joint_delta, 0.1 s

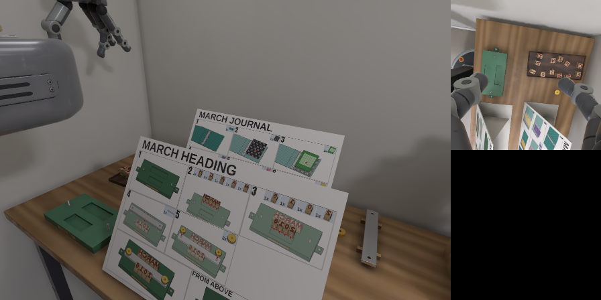R joints -20 10 17 124 1 45 9, 392 309 1229, -1 24 -97, 99 11 2, 97, tips 0 -65 176, 30 122 159, 0 56 178, -30 122 159. Torso joints 980. Base. Camera -3 -373 1265, 78 47 -42, 52 -85 2

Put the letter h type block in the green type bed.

R482510465553573341707504t500501500i500503497m500505500r500503497 B500500500
